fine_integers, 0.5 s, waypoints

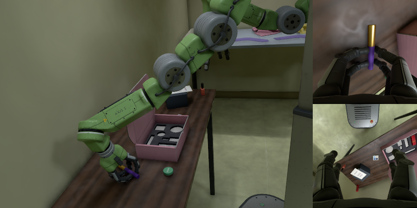R 317 23 288, 0 0 -100, 0 100 0, 126, tips 18 -74 147, 18 74 147, -18 74 147, -18 -74 147. L 344 525 6, -1 -37 -93, -1 -93 37, 9, tips 19 27 147, 18 2 138, -18 4 137, -18 30 147. Base. Camera -370 949 673, 69 -58 -44, -69 -72 -12
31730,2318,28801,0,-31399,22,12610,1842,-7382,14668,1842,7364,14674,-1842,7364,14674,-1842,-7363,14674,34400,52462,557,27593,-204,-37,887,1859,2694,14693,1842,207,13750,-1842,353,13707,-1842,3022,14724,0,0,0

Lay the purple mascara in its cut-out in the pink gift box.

31707,2363,28809,0,-31407,10,12610,1842,-7381,14668,1842,7362,14675,-1842,7362,14675,-1842,-7362,14675,34043,52071,2919,27600,-182,-60,0,1776,2194,14657,1842,731,13442,-1842,892,13348,-1842,2455,14621,23,-12,1
